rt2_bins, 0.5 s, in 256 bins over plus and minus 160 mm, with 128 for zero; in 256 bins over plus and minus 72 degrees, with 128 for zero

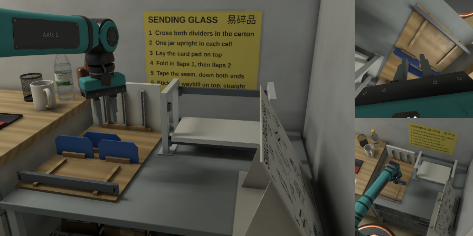R 563 143 176, 1 0 -100, -95 32 -1, 29. Base. Camera 33 -552 509, 71 60 -36, 64 -77 -2

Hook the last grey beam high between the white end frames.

0 53 147 88 128 128 183 187 128 128 128
